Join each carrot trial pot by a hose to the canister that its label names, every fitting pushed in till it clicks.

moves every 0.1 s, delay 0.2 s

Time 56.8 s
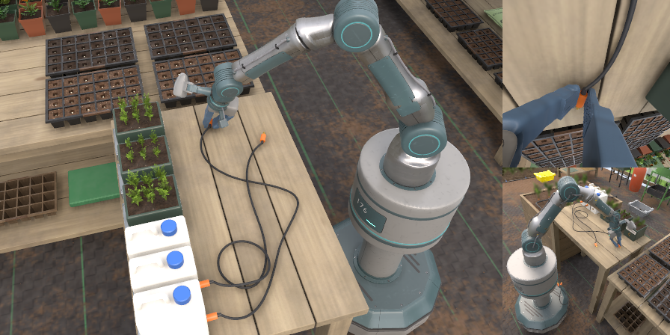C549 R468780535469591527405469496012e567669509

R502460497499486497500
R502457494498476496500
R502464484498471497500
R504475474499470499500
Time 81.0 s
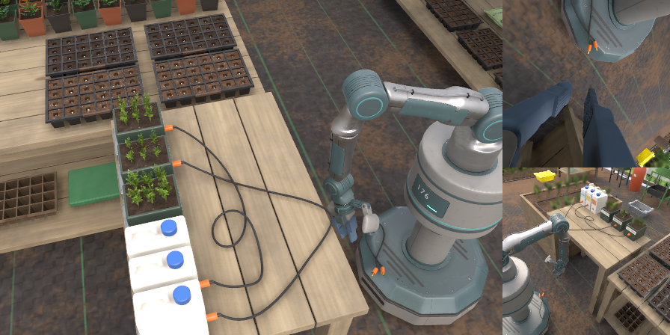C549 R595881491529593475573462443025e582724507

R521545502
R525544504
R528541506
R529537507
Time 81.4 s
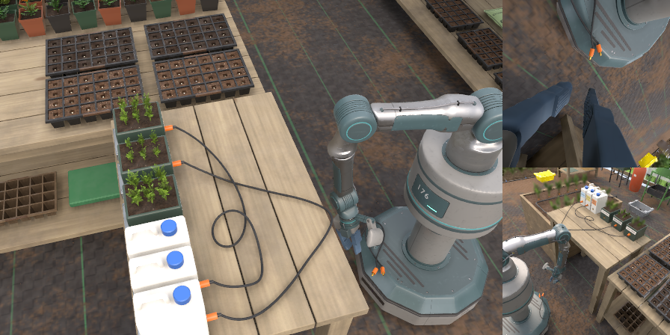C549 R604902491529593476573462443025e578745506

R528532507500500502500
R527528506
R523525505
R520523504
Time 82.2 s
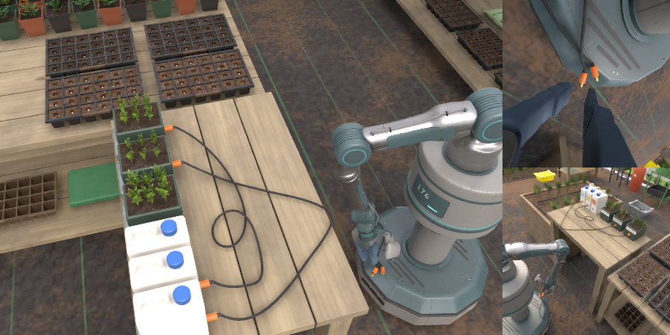C549 R625930495528593475573462443025e581778510

R503508498
R502505499
R501502499
hold
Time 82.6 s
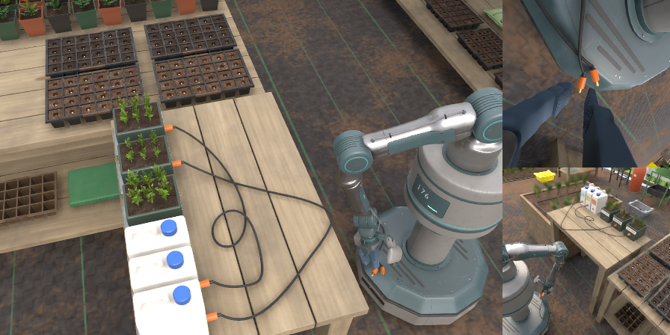C549 R627934495528593476573463443025e582783508

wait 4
R500499500
hold
hold
hold
R501497500500499499487
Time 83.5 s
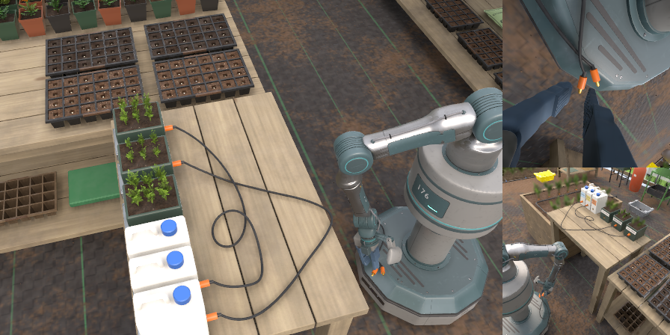C549 R627935494528593475573463443025e583783508

R501495500500498498500
R502494499499496497500
R505494499499494496500
R506495500499492496500
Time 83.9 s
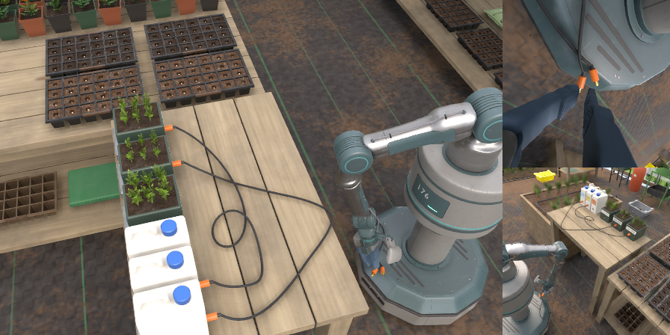C549 R627933494532592476574460446012e582782508

R506495500500490495500
R507495499501486495500
R507496500503482496500
R507497501505479497500
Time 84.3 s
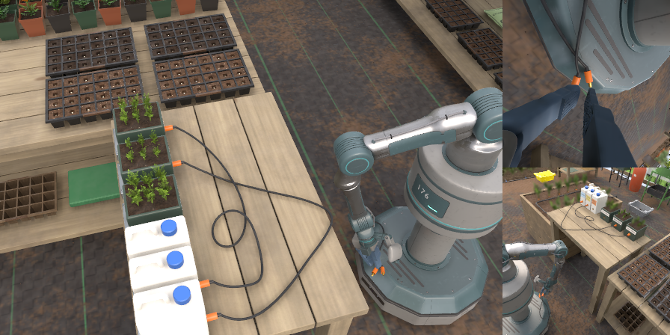C549 R628932494540590480578456455012e582781506

R507497502506477498500
R507498502506475500500
R506499502506475501500
R505499502506476502500
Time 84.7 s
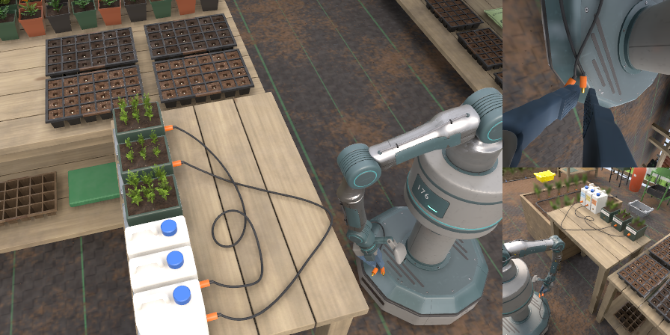C549 R631931494546589500587455479012e585780492

R504500502505478503500
R504501501502482504500
R504502500499486504500
R503502498495493504500
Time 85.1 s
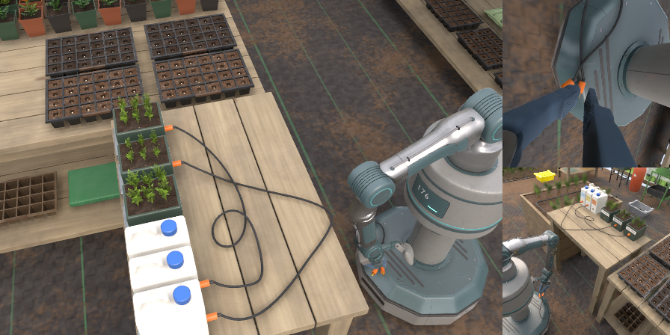C549 R633931494538590522591459510012e592780472

R503503497493499504500
R503503498492504504500
R504503498491508504500
R504503497489510503500
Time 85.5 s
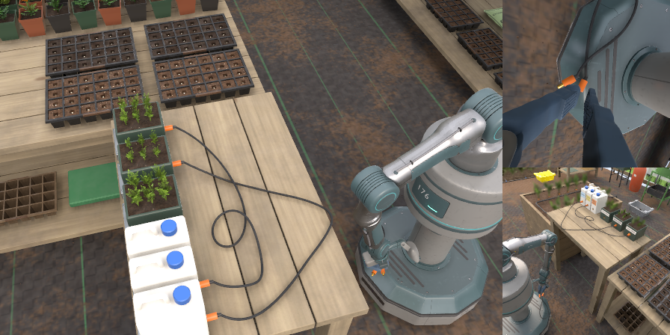C549 R634933493531594515593467517012e592781472

R504503497488512504500
R503504497489513505500
R502504497491512504500
R501504497492510504500
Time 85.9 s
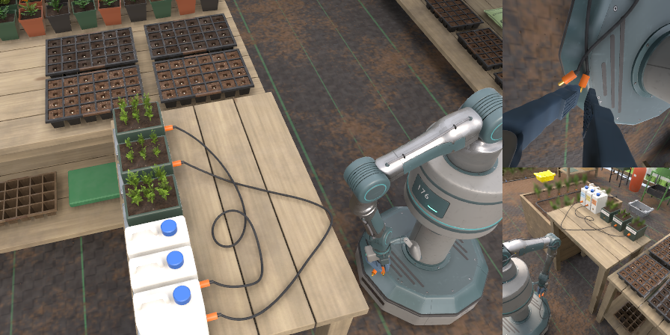C549 R636935491526596494596474505012e588783484

R501505498493509504500
R501504499496506503500
hold
R500499500
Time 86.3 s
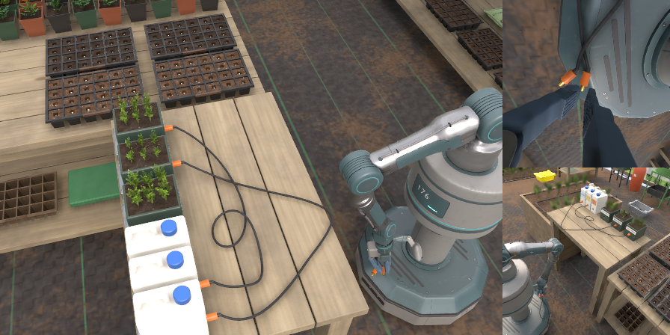C549 R636937490520596482598479495012e587787491

R500499500499500500500
hold
R501499500500500500500
hold
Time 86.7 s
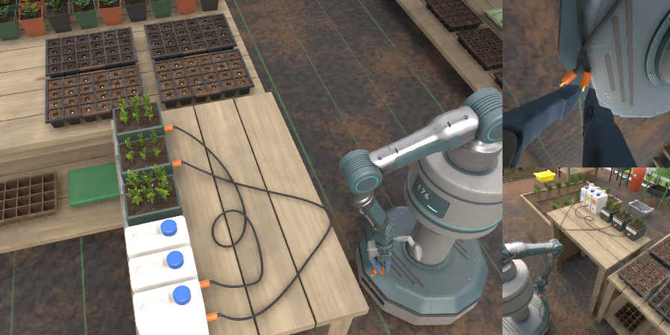C549 R636937490519596481598479494012e587788493

hold
hold
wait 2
R500502498500499500500
R500505495500498500500
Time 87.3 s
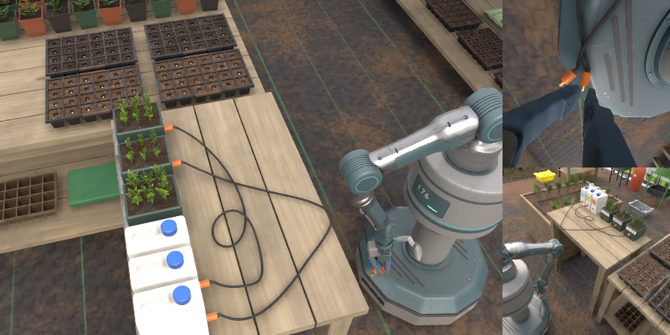C549 R636937490520596481598479495012e587788493

R501507494
R502507495500499500500
R501506496
R501506497
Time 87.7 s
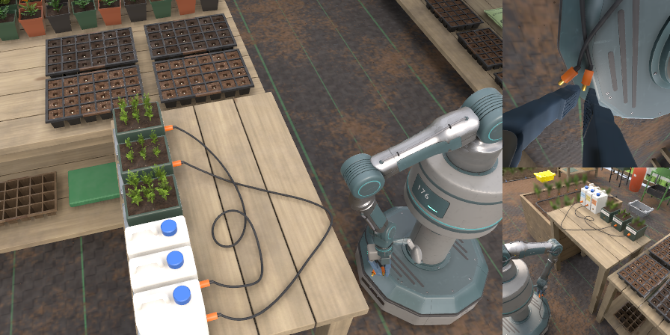C549 R636940488520596482598479497012e589790489

R502505499
R502505500
R501504500
R501504500
